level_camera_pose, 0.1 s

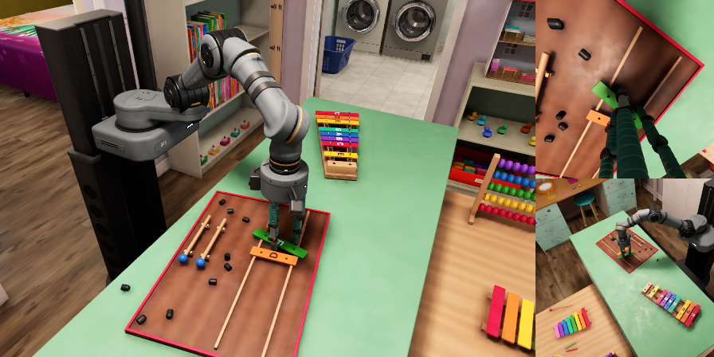R 44 635 653, 1 100 -1, 56 1 83, 47. Base. Camera 665, 1 58 81, 100 -2 0
R511659413501600499556501583047 B500500500

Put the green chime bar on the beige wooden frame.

R511659413501600499556501583031
